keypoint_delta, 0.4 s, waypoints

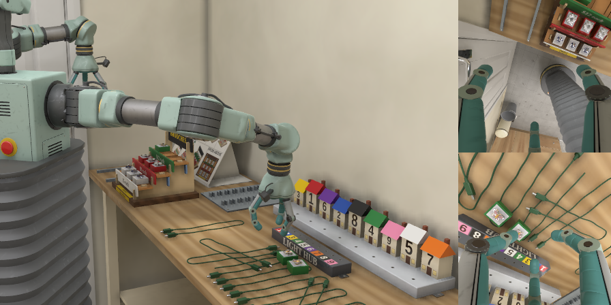R 122 570 1494, -5 100 7, -58 -9 81, 62, tips 0 -39 146, 34 20 146, -33 19 147. L -507 327 2127, 0 100 0, 97 0 -24, 142, tips 0 82 147, 71 -41 147, -71 -41 147. Base. Camera 666, 0 24 97, 100 -1 0

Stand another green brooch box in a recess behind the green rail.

R547519428480500494527497517t500500500i500500500m500500499 L500500500 B500500500
